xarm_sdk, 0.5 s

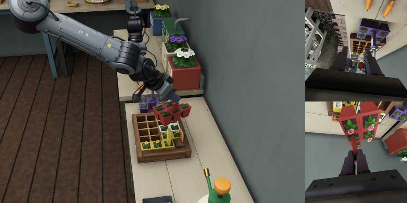R 363 -398 1044, 50 40 -77, -62 78 0, 11. L 173 -106 978, 13 -66 -74, 98 19 0, 44. Camera 383 -1245 1669, -9 79 -61, 99 12 0
right.set_servo_cartesian([362.6, -398.4, 1044.2, -179.8, 39.8, -141.5])
right.set_gripper_position(102)
left.set_servo_cartesian([173.3, -106.4, 978.0, -180.0, 41.9, 100.8])
left.set_gripper_position(394)

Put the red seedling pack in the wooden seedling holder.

right.set_servo_cartesian([327.6, -386.4, 1045.2, -180.0, 39.5, -120.1])
right.set_gripper_position(92)
left.set_servo_cartesian([173.5, -106.5, 978.3, -180.0, 41.9, 100.8])
